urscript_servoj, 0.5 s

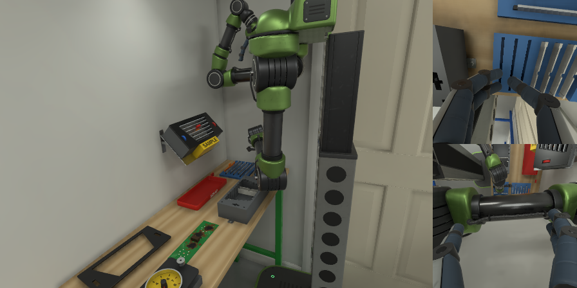R joints 2 80 130 1 111 -1, 252 -230 1514, 0 0 -100, 100 0 0, 126, tips 0 -75 146, 12 74 147, -12 74 147. L joints -67 1 108 19 -74 151, 219 -197 927, 0 1 -100, -12 -99 -1, 7, tips 0 13 146, 12 -12 147, -12 -11 146. Torso joints 708. Base. Camera -54 969 1471, 40 -86 -31, -92 -40 -7
servoj([0.0318, 1.3908, 2.2652, 0.0224, 1.9295, -0.0161]) # right
rq_move(0) # right
set_thumb([0.000, -0.075, 0.146]) # right
set_index([0.012, 0.074, 0.147]) # right
set_middle([-0.012, 0.074, 0.147]) # right
servoj([-1.1777, 0.0144, 1.8876, 0.3287, -1.2981, 2.6386]) # left
rq_move(241) # left
set_thumb([0.000, 0.013, 0.146]) # left
set_index([0.012, -0.012, 0.147]) # left
set_middle([-0.012, -0.011, 0.146]) # left
set_torso([0.708])
set_base([0.000, 0.000, 0.0000])

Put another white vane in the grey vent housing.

servoj([0.0295, 1.3909, 2.2651, 0.0206, 1.9293, -0.0151]) # right
servoj([-1.2499, 0.1485, 1.6525, 0.3020, -1.1656, 2.6725]) # left
set_thumb([0.000, 0.012, 0.145]) # left
set_base([0.000, 0.000, 0.0001])
